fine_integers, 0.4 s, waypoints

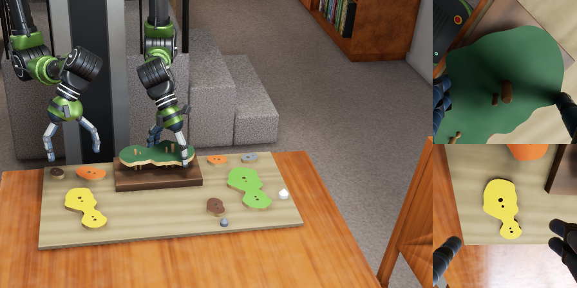R 530 -56 166, 32 12 -94, -19 98 6, 101, tips 0 -60 145, 12 59 146, -12 59 146. L 463 208 98, 2 -3 -100, 81 58 0, 119, tips 0 68 147, 12 -67 148, -12 -69 147. Camera 1977 28 1096, -83 17 -54, 18 98 4
53049,-5622,16638,-2477,27973,1277,10122,0,-5979,14541,1152,5854,14639,-1152,5853,14640,46265,20795,9757,14249,27681,-257,11878,0,6801,14673,1151,-6701,14773,-1152,-6873,14737

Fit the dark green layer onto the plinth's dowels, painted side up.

53051,-5631,16631,-2477,27981,1274,10124,0,-5987,14567,1152,5849,14661,-1152,5849,14661,46286,20738,8541,14254,27666,-270,10435,0,5301,15073,1151,-5581,15036,-1152,-5273,15137
